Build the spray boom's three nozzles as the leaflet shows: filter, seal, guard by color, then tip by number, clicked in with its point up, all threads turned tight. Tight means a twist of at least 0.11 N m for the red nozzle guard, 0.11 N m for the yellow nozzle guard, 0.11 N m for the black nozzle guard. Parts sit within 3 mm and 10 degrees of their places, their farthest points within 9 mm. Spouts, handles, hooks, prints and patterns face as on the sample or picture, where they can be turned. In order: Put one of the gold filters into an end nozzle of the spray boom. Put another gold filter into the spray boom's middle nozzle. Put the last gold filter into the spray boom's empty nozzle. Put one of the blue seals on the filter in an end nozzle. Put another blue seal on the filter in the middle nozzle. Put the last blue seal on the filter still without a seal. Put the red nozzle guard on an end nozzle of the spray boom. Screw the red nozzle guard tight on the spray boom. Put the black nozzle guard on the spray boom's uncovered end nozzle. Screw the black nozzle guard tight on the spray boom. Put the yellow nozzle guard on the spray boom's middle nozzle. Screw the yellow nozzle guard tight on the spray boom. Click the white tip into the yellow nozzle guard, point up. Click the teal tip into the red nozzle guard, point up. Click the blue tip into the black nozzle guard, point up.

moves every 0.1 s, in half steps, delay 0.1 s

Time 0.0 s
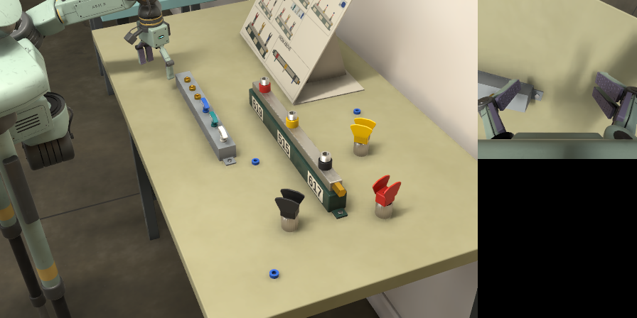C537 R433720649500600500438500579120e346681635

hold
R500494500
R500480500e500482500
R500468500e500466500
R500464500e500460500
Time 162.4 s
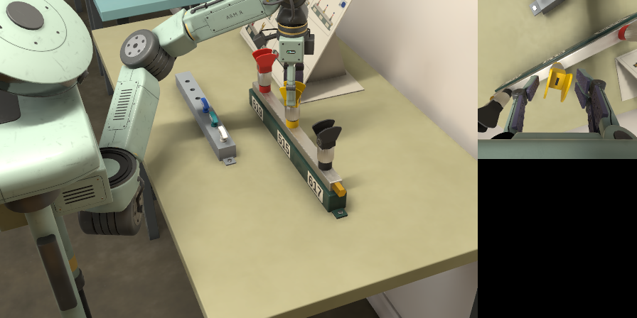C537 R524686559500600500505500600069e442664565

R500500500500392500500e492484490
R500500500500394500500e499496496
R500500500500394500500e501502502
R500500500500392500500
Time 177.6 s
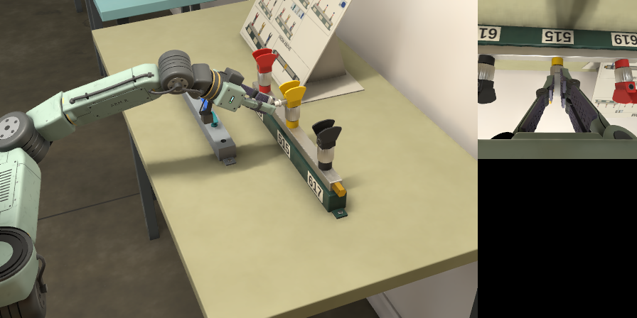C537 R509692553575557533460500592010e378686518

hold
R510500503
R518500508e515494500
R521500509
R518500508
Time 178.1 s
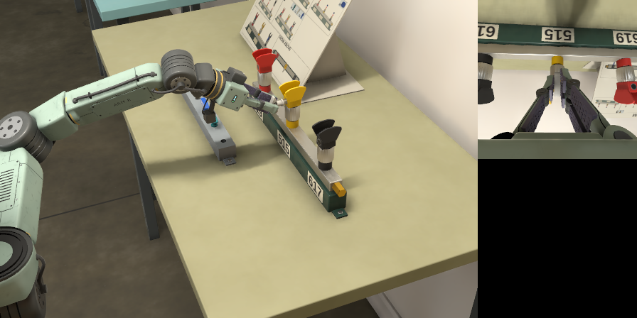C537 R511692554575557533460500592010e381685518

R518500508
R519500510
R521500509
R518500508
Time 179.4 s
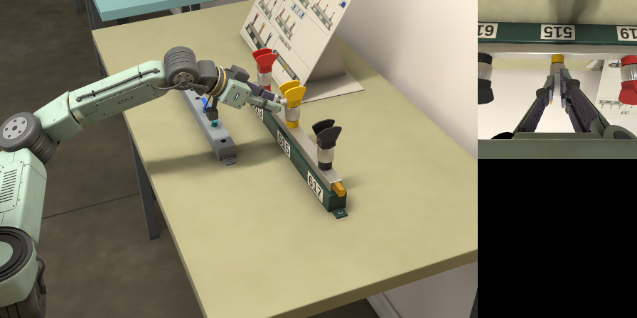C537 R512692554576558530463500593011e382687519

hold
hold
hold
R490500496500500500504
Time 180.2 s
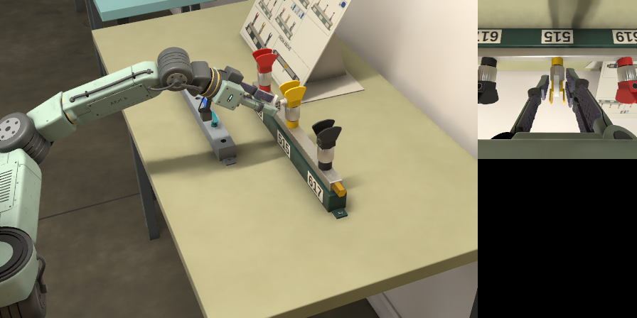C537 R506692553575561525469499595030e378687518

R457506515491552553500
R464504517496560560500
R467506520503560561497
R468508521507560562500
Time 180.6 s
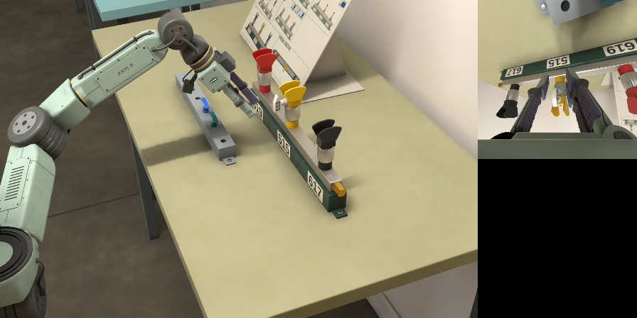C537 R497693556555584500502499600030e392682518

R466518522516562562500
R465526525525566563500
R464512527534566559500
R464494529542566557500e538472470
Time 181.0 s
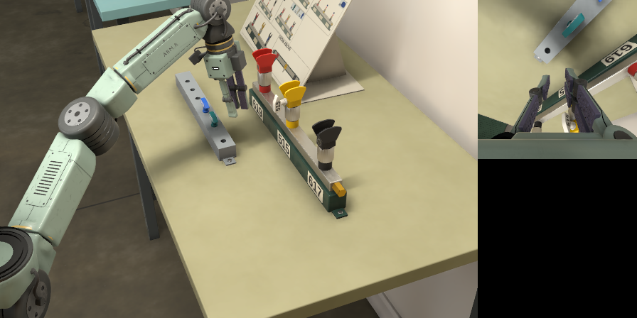C537 R489698562506600498552499585027e426673508

R463494532548566550500e473470498
R466504533550564545500e431474515
R467514535546554534500e412478518
R468518532539546523500e413490520
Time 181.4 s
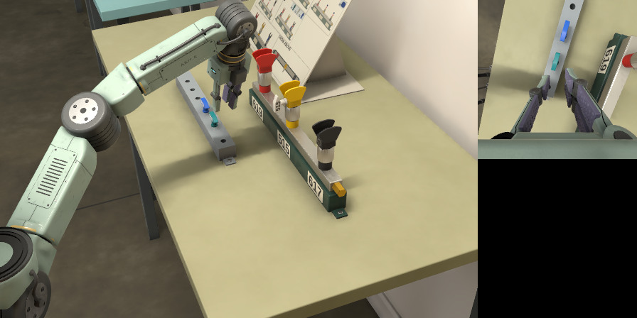C537 R482697568480593530583499556027e419668508

R472520526525530514500e435512521
R481520518513514506500
R491514510
hold
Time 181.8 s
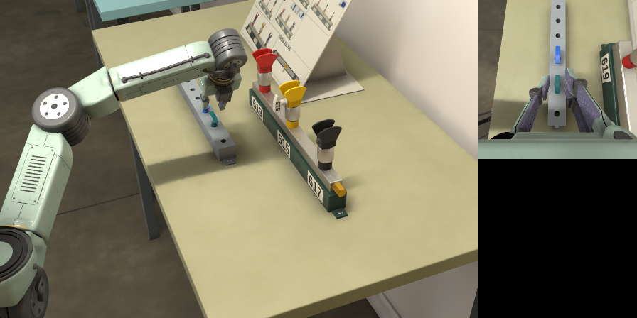C537 R476701574480582554594500535027e405669512

hold
hold
R500512500
R500526500
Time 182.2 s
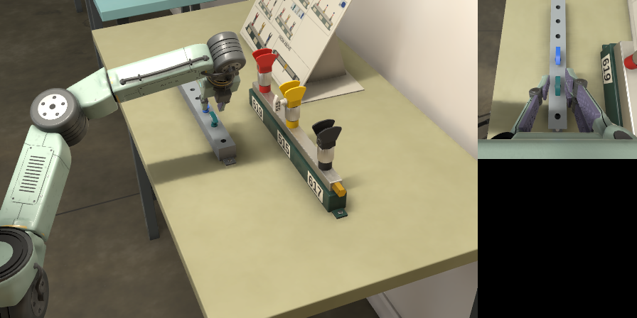C537 R476703574480582554594500535027e405670512

R500534500
R500534500
R500528500
R500518500
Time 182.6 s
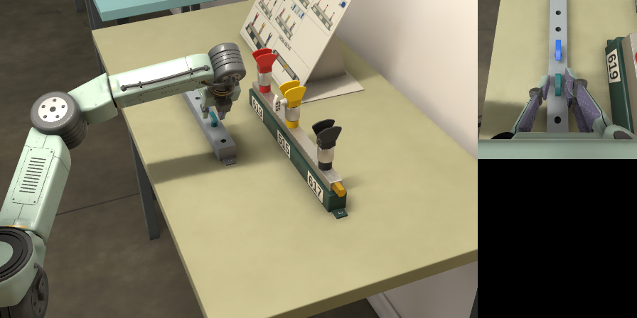C537 R476710575480582554594500535027e403673514

R502508499
hold
R500500500500500500473
hold
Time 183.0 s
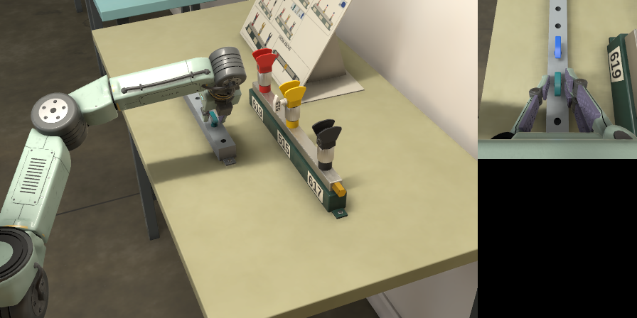C537 R476711574480582554594500535027e403673514

hold
hold
hold
hold
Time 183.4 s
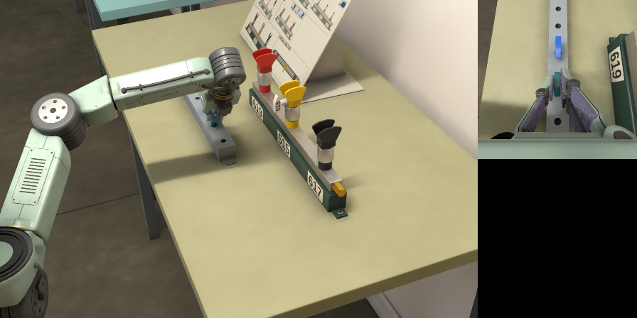C537 R476711575480582554594500535011e403673514

hold
hold
hold
hold
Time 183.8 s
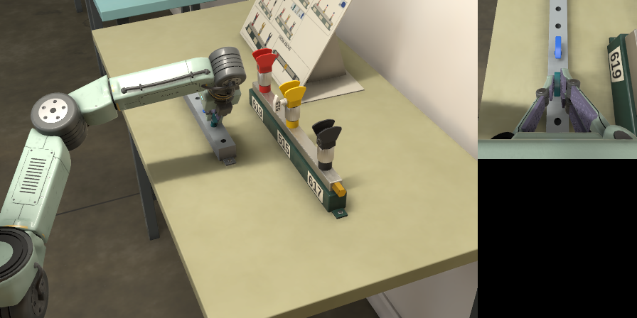C537 R476711575480582554594500535010e403673514

R500484500
R500466500
R502454499
R499452498
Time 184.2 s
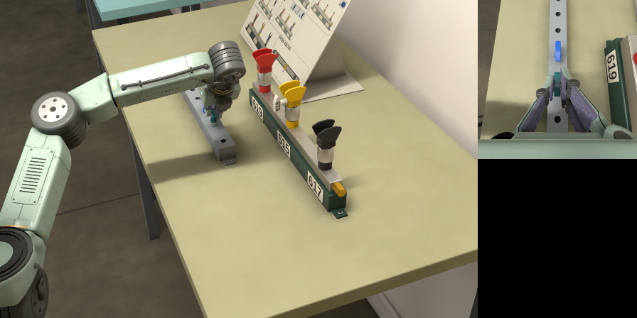C537 R476706575480582554594500535010e404672513

R493460488492492497500e508478488
R486468475482482492500
R480478467470466484500
R482488464459456478500
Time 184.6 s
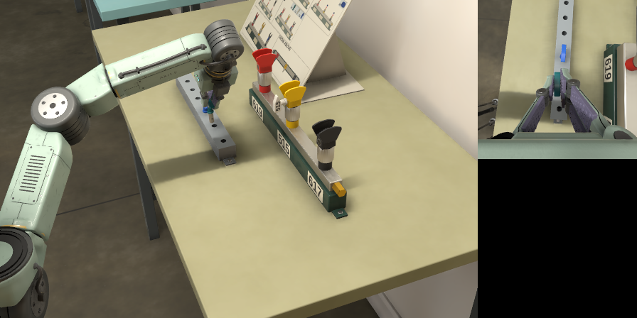C537 R473697570479589540588499548010e406668511

R484494472460456475500
R488494481466458475500
R497494499469460471500
R506492515469456465500
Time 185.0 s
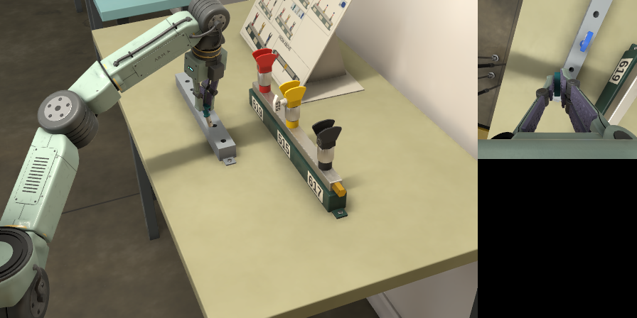C537 R471696566488598513571500570010e409671512

R513494527470448456500
R518496534470440445500e484518515
R519498538474438439500e432530525
R520496539481436436500
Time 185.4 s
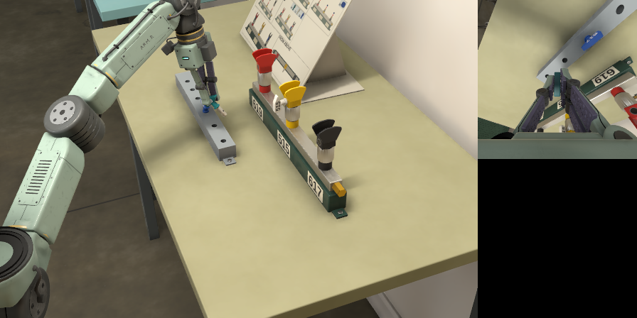C537 R475695573528595491532499595010e407676515

R521494541488436432500
R519490542496438431500
R520490544503442436500
R522490545508450445500e405572499
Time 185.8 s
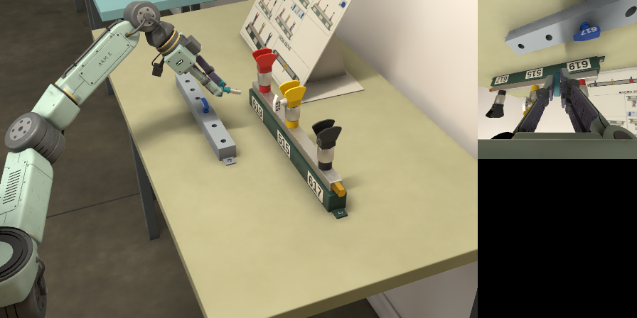C537 R479694582569571510486500599010e380692520

R527492545509468462500e462538502
R527494547506484483500
R531498539
R526500528
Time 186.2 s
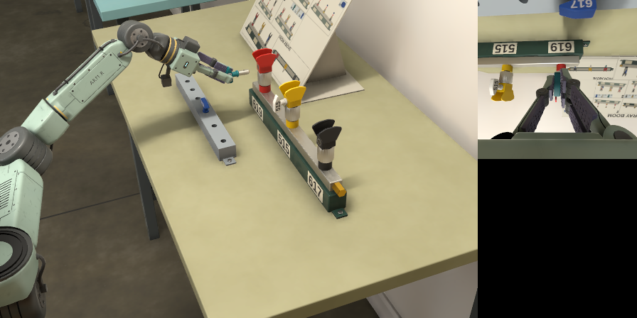C537 R484692591578558524471501596010e376697520

R516498513502500499500
hold
hold
hold
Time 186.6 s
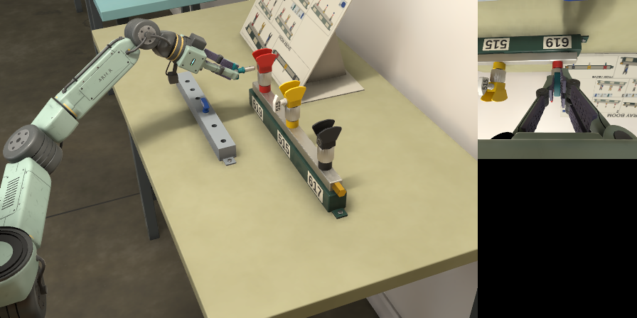C537 R487692593578557524471500596010e382696521

R508500503
R515500505
R520500507
R520500507
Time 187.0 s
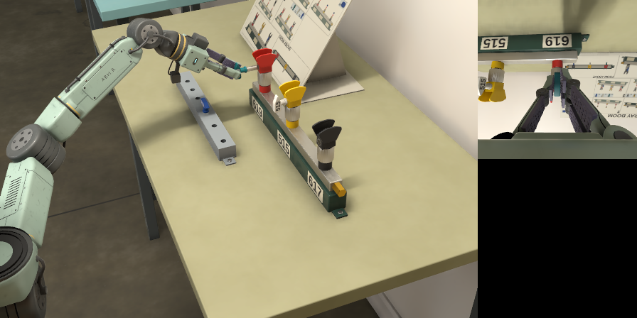C537 R490692594578557524471500596010e385696521

R517500506
R517500506
R510500503
hold
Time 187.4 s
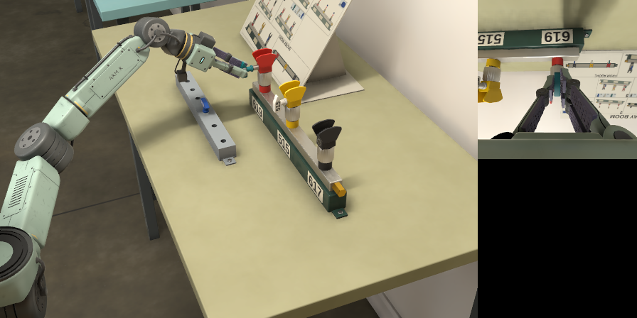C537 R493692595578557524471500596010e388696521

hold
hold
R510500504
R517500506
R520500507
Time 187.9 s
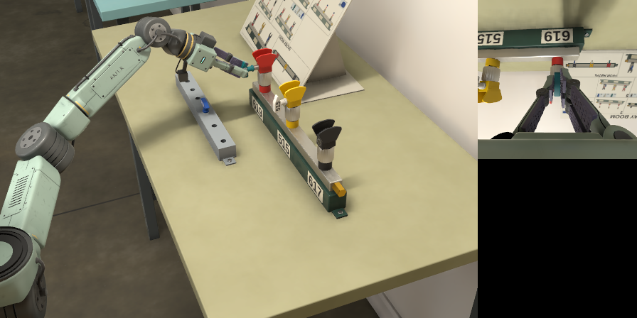C537 R493692596578557524471500596010e389695521

R520500507
R520500507
R520500507
R520502507
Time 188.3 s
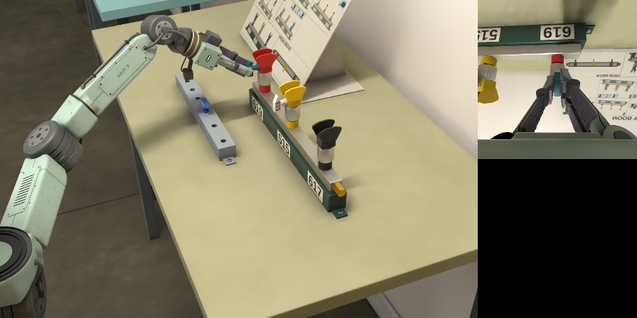C537 R496692596578558523471500596010e394694521

hold
R511502506501502497500
R502502506501506497500
R501502504
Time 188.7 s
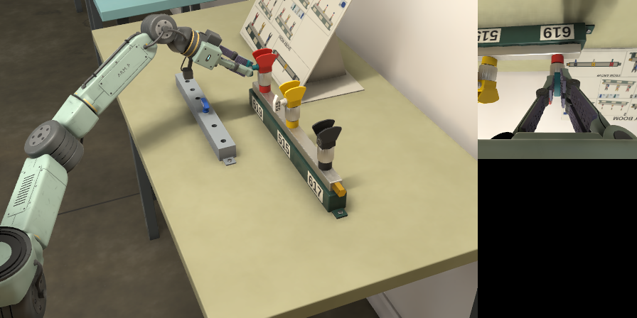C537 R496692597578558522473500596010e395694521

hold
hold
R503500503501502497516
hold
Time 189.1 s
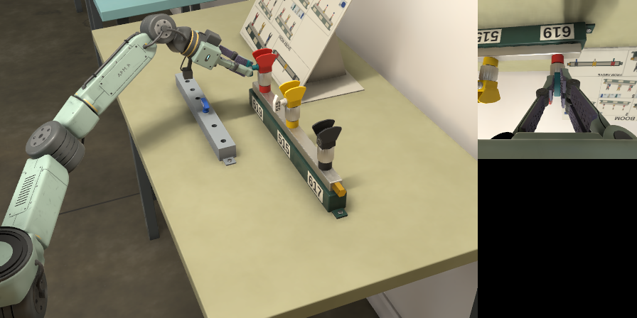C537 R496692597579558521474500596010e395695521

hold
R502502499500502500500
hold
hold
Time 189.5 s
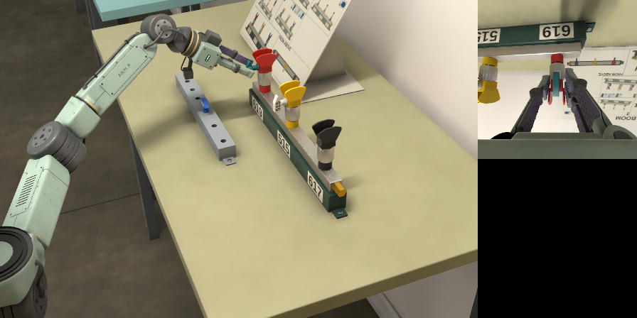C537 R496692597579557521475500597026e395695521

R491500499500500500504e487494499
R476500494
R463498489
R455500485
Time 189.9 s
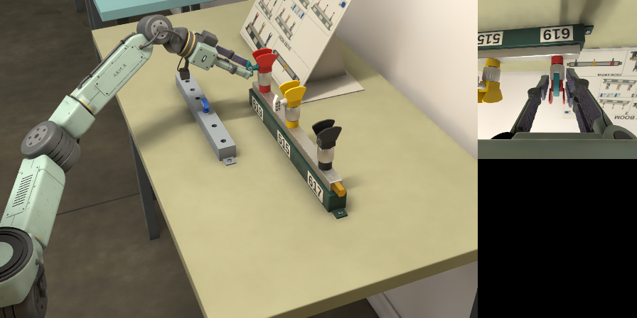C537 R493692596579557521475500597030e392695521

R455502479498504505500
R457506468496512512500
R459512456495524526500
R457514451495540543497
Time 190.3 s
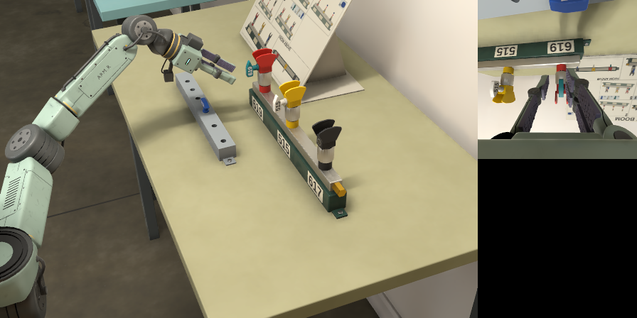C537 R482694589575565513483499599030e383695521

R460514449497552557500
R463514450502558564500
R465510449509560565500
R463508450517560564500
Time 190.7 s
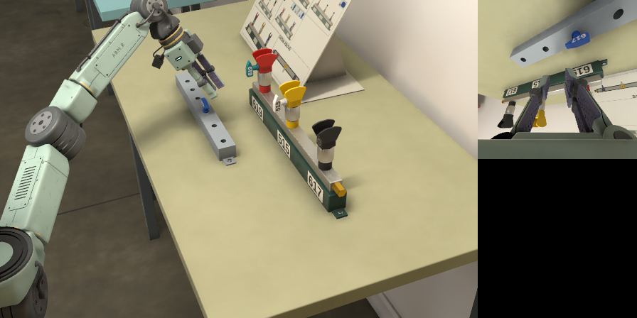C537 R474697579542590491523499597027e403680517

R463508455522558560500e547458477
R464510463524552555500e506470487
R469508476524544544500
R475508491521536532500
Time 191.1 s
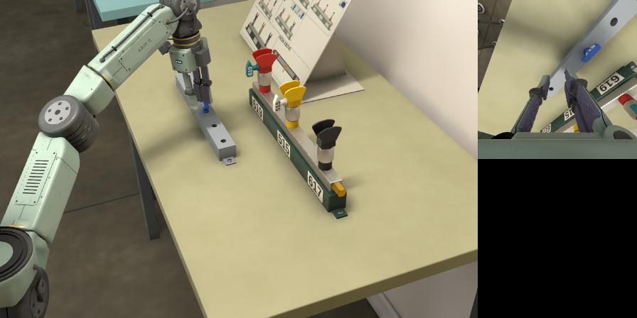C537 R467698571501600500559499581027e406674514

R484508509524534529500
R498506527529540529500
R509502544537546533500
R513500555545550532500
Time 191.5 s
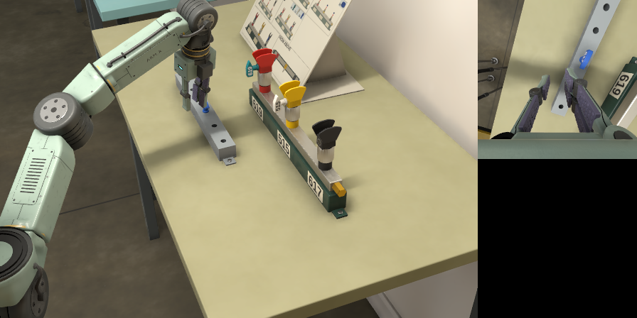C537 R465700575485597520577499564027e406673513

R517502560543546526500e488488496
R517504560535536518500
R517506554523524510500
R513512538
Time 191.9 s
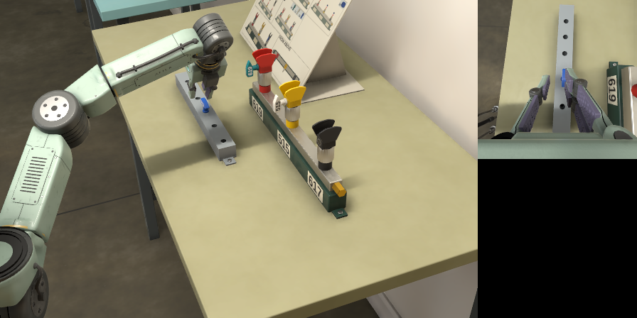C537 R469700588479583552593501536027e405671513

R506512521504502499500
R505506507
hold
R500500500500500500500
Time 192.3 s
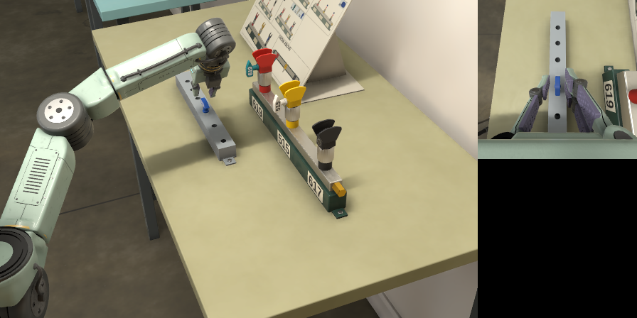C537 R470702591480582554594500535027e407673513

hold
R498508501
R500518500
R501528502
R500534500
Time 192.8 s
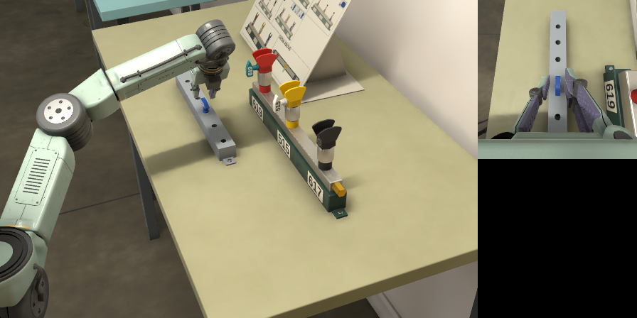C537 R470704591480582554594500535027e406674514

R500532500
R500522500
R500514500
hold
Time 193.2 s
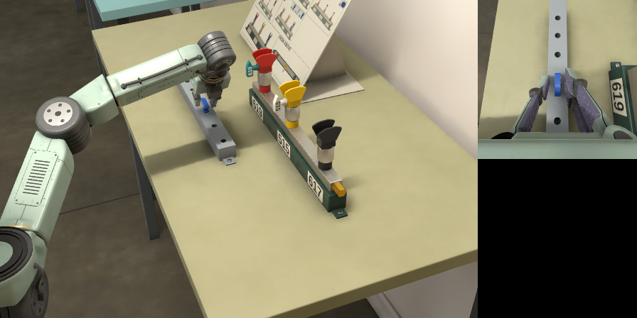C537 R470710591480582554594500535027e404677515

hold
R500500500500500500473
hold
hold
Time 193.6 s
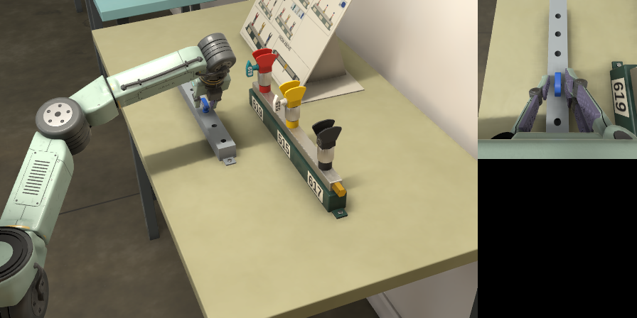C537 R470711591480582554594500535026e404677515

hold
hold
hold
hold
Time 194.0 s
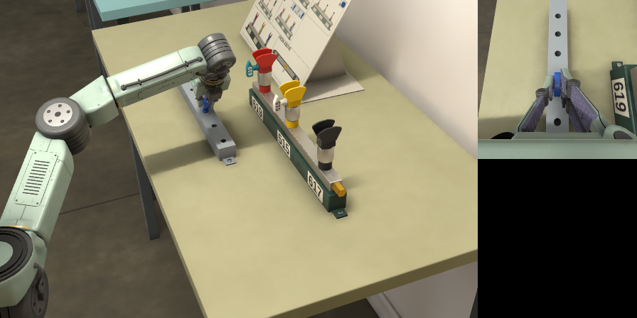C537 R470711591480582554594500535011e404677515

hold
hold
hold
R500482500
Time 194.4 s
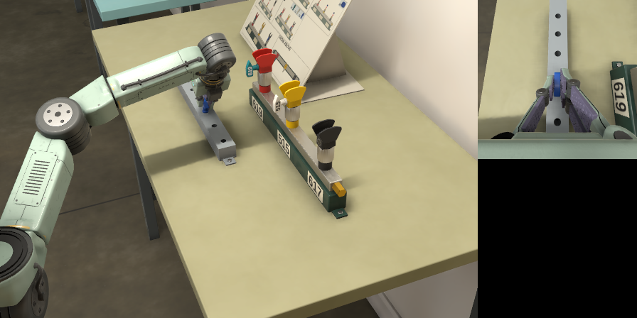C537 R470711591480582554594500535010e404677515

R500462500
R499448498e515474488
R502446495e516472485
R514452475497496499500e522474485
